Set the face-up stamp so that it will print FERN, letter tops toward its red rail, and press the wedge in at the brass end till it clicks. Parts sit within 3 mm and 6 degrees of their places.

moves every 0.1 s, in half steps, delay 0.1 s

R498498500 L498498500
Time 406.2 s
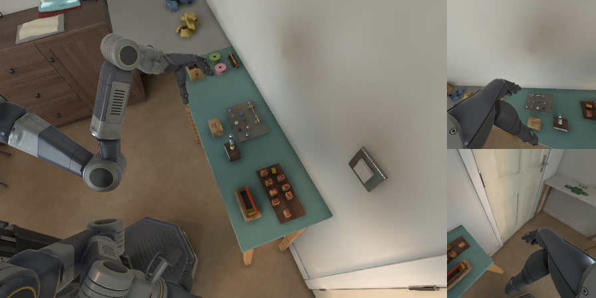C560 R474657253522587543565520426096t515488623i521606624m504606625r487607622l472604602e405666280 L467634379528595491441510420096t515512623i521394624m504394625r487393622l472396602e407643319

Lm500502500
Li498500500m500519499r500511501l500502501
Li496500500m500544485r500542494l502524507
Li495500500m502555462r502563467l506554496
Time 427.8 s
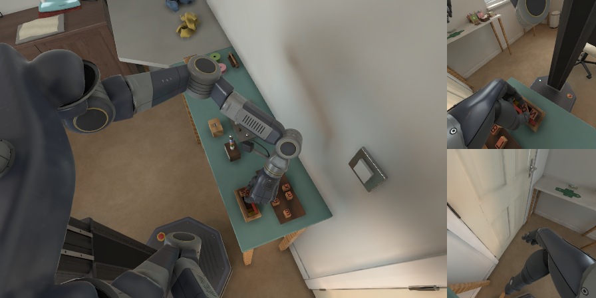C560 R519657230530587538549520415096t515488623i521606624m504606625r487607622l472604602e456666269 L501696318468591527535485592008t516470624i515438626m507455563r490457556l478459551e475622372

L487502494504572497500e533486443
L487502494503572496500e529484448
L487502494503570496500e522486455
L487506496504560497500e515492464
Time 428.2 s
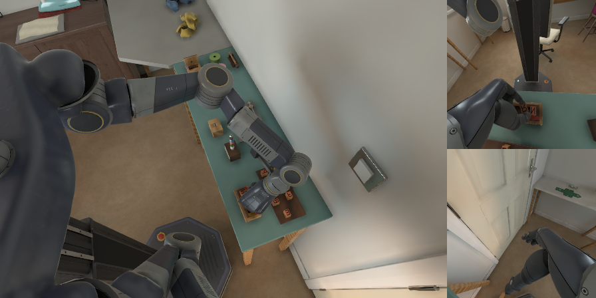C560 R519657229530587538549520415096t515488623i521606624m504606625r487607622l472604602e456666269 L500696317491591541578481559008t517470624i515438626m507455563r490457556l478459551e481619361

L490508497502546498500e511492474
L492514499500530498500e506500483
L496516501500514498500
L496512501500504500500
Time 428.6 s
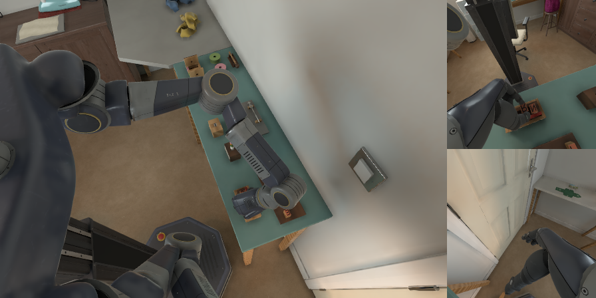C560 R519657229530587538549520415096t515488623i521606624m504606625r487607622l472604602e456666269 L499698317504590543592480534008t517470624i515438626m507455563r490457556l478459551e483619357

hold
hold
Lt500483495i503517494
L498500502500504500500
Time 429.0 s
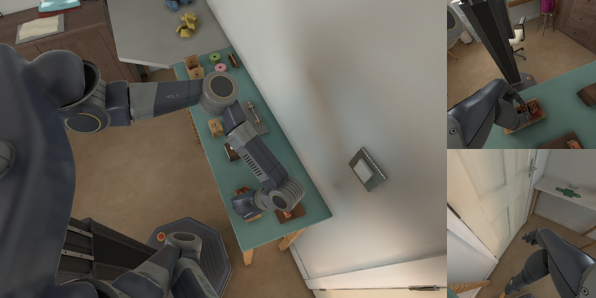C560 R519657230530587538549520415096t515488623i521606624m504606625r487607622l472604602e456666269 L499700317505590543593480532008t517470624i515438626m507455563r490457556l478459551e482620357

L499504504502510500500
L499508504502508500500
L498508502502504500500
L494506501
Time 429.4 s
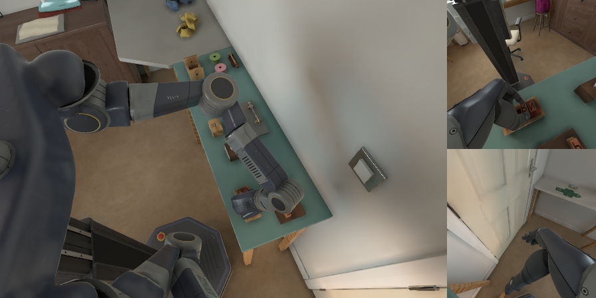C560 R519657229530587538549520415096t515488623i521606624m504606625r487607622l472604602e456666269 L499702318507590544594479527008t516470624i515438626m507455563r490457556l478459551e483620355

L492504499500500502500
L494502501497500508500
L500502502492500517500
L505504505491500523500
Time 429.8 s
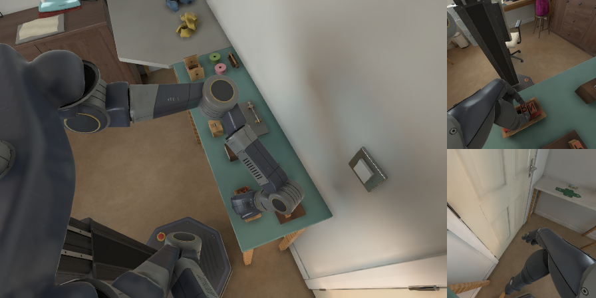C560 R519657230530587538549520415096t515488623i521606624m504606625r487607622l472604602e456666269 L498702318503591542595484527008t516470624i515439626m507455563r490457556l478459551e482621355

L507504505491500525500
L505506505494500517500
L501506504499500506500
hold
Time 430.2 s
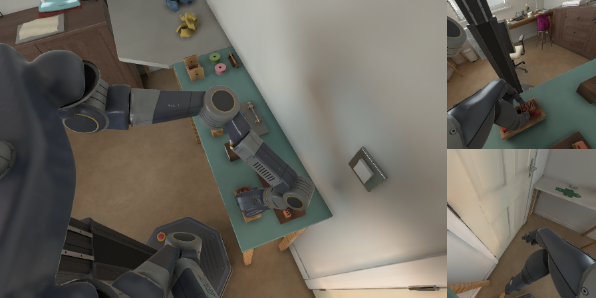C560 R519657229530587538549520415096t515488623i521606624m504606625r487607622l472604602e456666269 L499704319489592537596500527008t516470624i515438626m507455563r490457556l478459551e482625350

hold
L498500500t501484495i503516494
Lt500492498i501508498
L498500500498500500500t500501500i499500500
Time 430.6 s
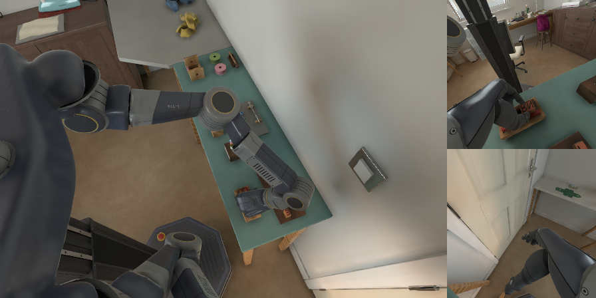C560 R519657229530587538549520415096t515488623i521606624m504606625r487607622l472604602e456666269 L499704319489592538596500527008t516470624i516438626m507455563r490457556l478459551e482625349

Lt500502500i499498500
Lt500503500i500497500
L498498500t500503500i500496500
L498494500t500507500i500490500m500501503r500502502l500501501
